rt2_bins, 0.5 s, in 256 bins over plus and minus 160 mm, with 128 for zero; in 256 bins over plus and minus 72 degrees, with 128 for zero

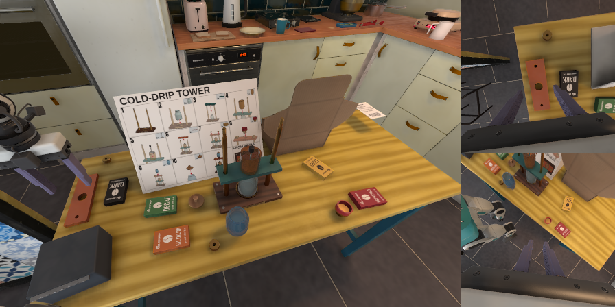R 342 -337 296, 12 17 -98, 81 -59 0, 27. L 391 514 74, 0 0 -100, 42 -91 0, 82. Base. Head 8 46. Camera 150 11 524, 69 10 -72, 14 -99 0

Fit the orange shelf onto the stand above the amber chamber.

0 128 128 128 128 128 128 202 126 126 109 128 128 129 92 128 128 128 128 128
